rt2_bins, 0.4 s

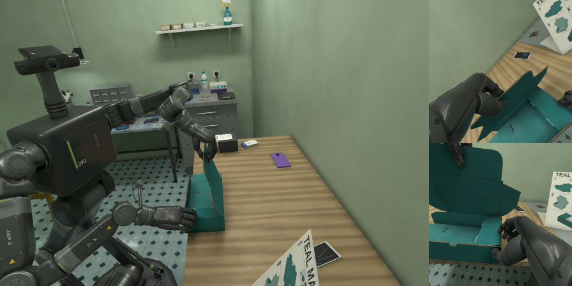R 443 -13 922, 19 61 -77, 96 5 27, 36, tips 16 27 123, 23 82 125, 4 74 124, -12 73 122, -28 75 110. L 496 118 1100, 7 0 -100, -99 -9 -7, 0, tips 16 -39 124, 22 -53 126, 5 -50 123, -12 -46 120, -28 -50 110. Base. Camera 805 -613 1548, -32 84 -44, 95 31 -8

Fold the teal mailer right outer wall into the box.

0 128 128 128 128 128 128 159 128 127 129 128 127 129 127 127 128 128 126 128 128 126 128 128 128 128 128 128 128 255 128 128 128 128 128 128 128 128 128 128 127 129 128 128 128 128 128 128
